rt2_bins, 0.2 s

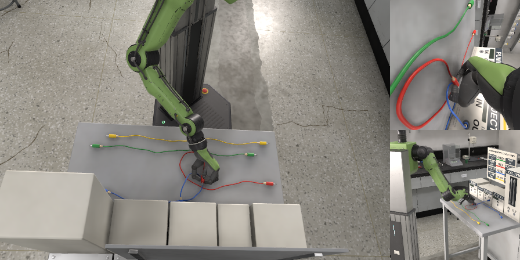R 454 -451 5, 34 -71 -62, 85 51 -12, 4, tips 17 33 105, 18 61 108, 7 44 69, -10 40 61. Base. Camera 601 -743 1008, -28 37 -88, 69 72 9

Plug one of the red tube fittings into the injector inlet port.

0 128 128 128 128 128 128 255 128 131 129 128 124 128 128 128 132 128 128 132 128 128 128
